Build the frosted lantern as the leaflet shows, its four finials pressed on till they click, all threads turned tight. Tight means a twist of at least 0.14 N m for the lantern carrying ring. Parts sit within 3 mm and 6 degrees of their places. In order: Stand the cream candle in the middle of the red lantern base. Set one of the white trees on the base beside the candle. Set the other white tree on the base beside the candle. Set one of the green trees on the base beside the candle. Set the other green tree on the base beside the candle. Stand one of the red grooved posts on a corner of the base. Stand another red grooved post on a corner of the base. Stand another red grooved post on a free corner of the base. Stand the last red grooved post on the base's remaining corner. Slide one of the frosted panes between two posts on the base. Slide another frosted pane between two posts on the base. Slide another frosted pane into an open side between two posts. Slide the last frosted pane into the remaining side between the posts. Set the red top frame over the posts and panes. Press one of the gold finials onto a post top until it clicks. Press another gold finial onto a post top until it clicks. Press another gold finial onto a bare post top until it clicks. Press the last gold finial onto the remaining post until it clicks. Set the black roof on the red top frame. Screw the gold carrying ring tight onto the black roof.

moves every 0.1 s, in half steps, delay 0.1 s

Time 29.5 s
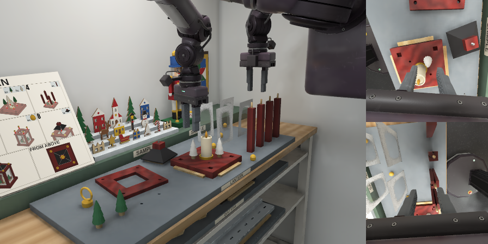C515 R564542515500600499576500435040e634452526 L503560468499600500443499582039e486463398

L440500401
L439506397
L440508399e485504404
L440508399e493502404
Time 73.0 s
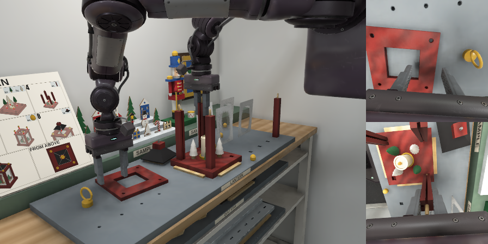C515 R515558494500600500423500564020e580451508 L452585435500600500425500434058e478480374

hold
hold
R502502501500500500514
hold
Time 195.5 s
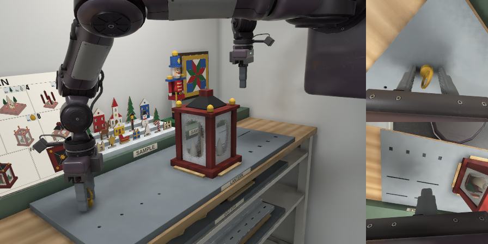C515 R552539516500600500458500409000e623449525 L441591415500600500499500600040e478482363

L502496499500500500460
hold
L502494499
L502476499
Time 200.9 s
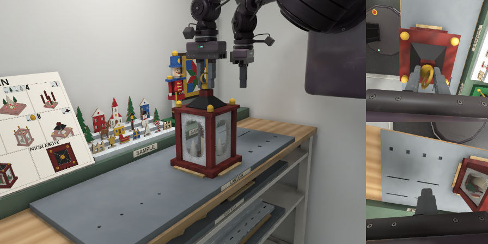C515 R552539516500600500458500409000e623449525 L517532474500600500437500578025e505434404

L501502496499608498500
L501502496500610500500
L501502498500610500500e530478508
L501502498498608499500
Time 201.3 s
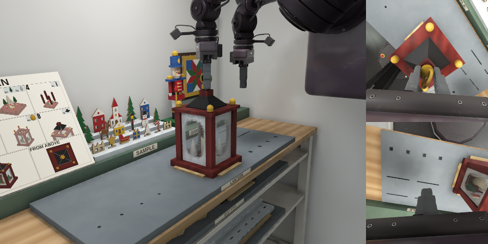C515 R552539517500600500458500409000e623449525 L517532474500600500515500599025e511428404

L501502496498608499500
L501502496498608501500e519492507
L501502496500610500500
L499502496498610499500e509498508
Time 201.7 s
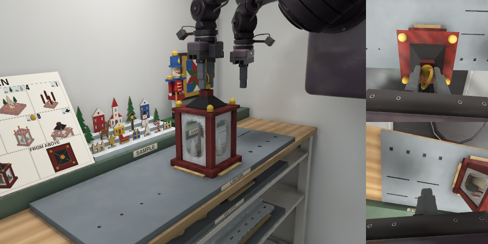C515 R552539517500600500458500409000e623449525 L517532474500600500582500557025e516425404

L501502496498608499500e498506507
L501502496500608500500e495506506
L501502496500608500500e500502506
L499502496498608499500e502502508
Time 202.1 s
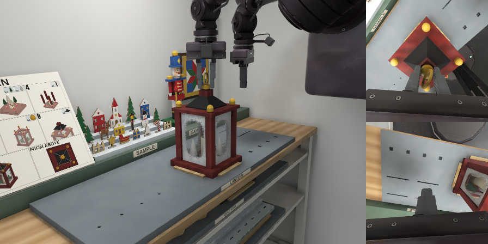C515 R552539517500600500458500409000e623449525 L517532474499600499598500478025e516425404

L499502496498608499500e502504508
L501502498499608498500e504502505
L501502498499608498500e502502506
L499502496498608499500e497506505
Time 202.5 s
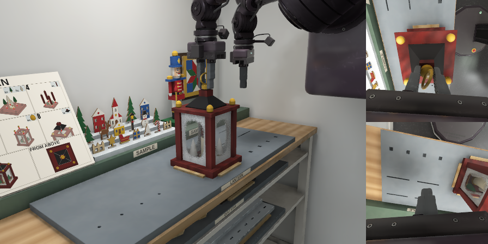C515 R552539517500600500458500409000e623449525 L517532474499600499551500414025e517425405

L499502496498608499500
L501502498498610501500
L501502498498602501520
L501502496498562501500
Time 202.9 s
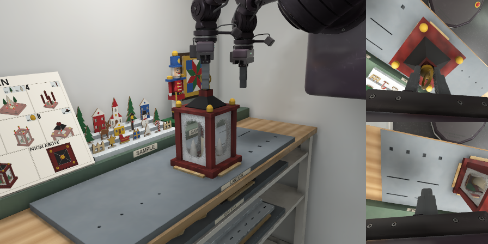C515 R552539517500600500458500409000e623449525 L517532474499600500471499404025e521422405

hold
L499502496500504500500
hold
hold
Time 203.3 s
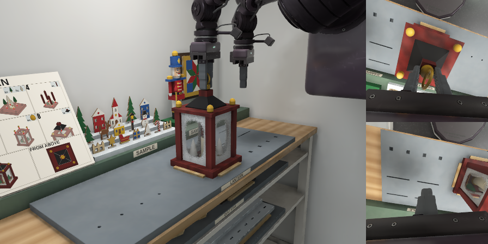C515 R552539517500600500458500409000e623449525 L517532474499600500454499411043e522422405

hold
hold
hold
L501498498500452500500
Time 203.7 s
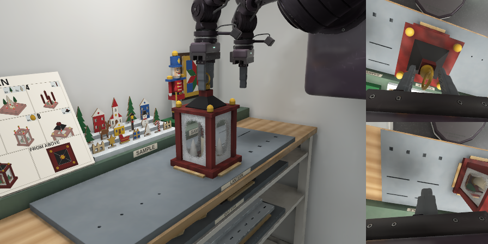C515 R552539517500600500458500409000e623449525 L517532474499600500454499411045e522422405

L501496498502406499500
L499498498502390499500
L499498496502390499500
L501496496502390499500
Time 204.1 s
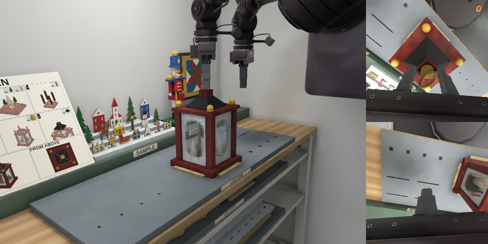C515 R552539517500600500458500409000e623449525 L517532474499600500519500402045e514426404

L501496498502390499500
L501498498500390500500
L501500496500390500500
L501500496500390500500
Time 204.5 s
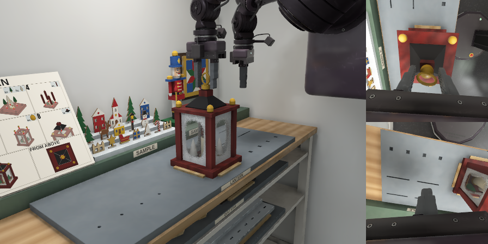C515 R552539517500600500458500409000e623449525 L517532474500600500586500449045e507432404

L501498496500390500500
L501498498500390500500e481524506
L501498498501390502500
L501500498501390502500
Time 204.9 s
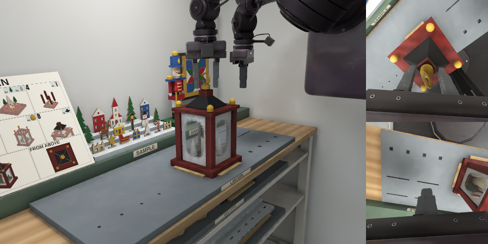C515 R552539517500600500458500409000e623449525 L517532474500600500595500530045e502437404

L501500498500390500500
L499500496500390500500e485524505
L499498496501390502500e497506503
L501498498501390502500e499504502
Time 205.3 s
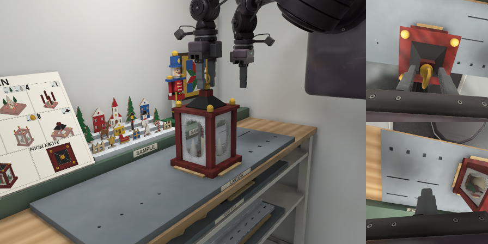C515 R552539517500600500458500409000e623449525 L517532474500600500541500591045e499441404

L503498497500390500500e501500504
L501500498500388500500e499504502
L499500498500390500500e501500502
L499500496500390500500e499504502
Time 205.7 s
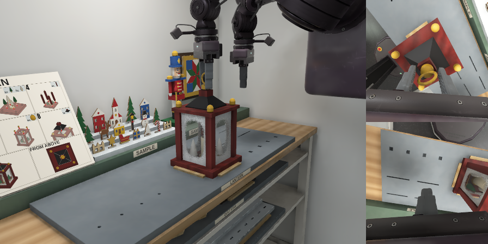C515 R552539517500600500458500409000e623449525 L517532474500600500459500591045e499442404

L501498496501390502500e502498501
L501498498501390502500e501502502
L501498498500388500500e503500503
L501498498500388500500
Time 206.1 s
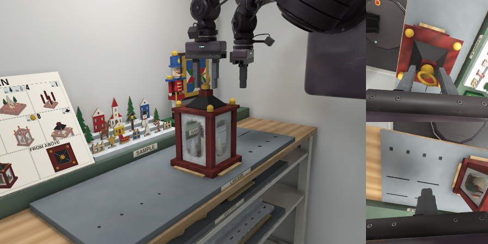C515 R552539517500600500458500409000e623449525 L517532474500600500405500530045e499441404

L501498496500390500500e499502502
L499500496500390500500e499502502
L499500496501398502460
L501500496501436502460
